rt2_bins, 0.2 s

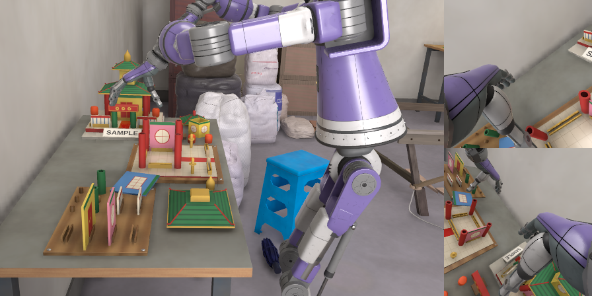R 495 -319 1108, 0 0 -100, 77 64 0, 96, tips 15 -12 123, 21 106 124, 4 106 125, -13 107 122. L 570 -6 990, 0 -2 -100, -100 -10 0, 96, tips 15 22 118, 21 -116 118, 4 -117 120, -12 -118 116. Base. Camera 205 1343 1346, 7 -94 -33, -99 -9 5

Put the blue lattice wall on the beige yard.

0 128 128 128 128 128 128 0 128 128 128 128 128 128 128 128 128 128 128 128 119 157 106 124 127 117 0 128 130 127 128 130 129 128 129 128 128 130 129 128 128 128
